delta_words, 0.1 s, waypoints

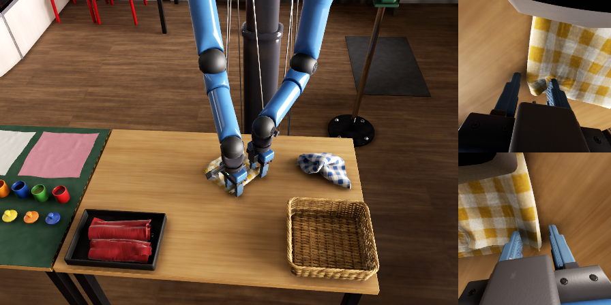R -21 1137 924, 0 100 6, 64 5 -77, 44. L 72 1136 1011, -7 100 2, -64 -6 77, 44. Base. Camera 1156, -2 72 70, 100 3 0

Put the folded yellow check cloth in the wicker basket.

R down 3 away 1 cw 1 L left 1 down 8 tipaway 0 B500500500
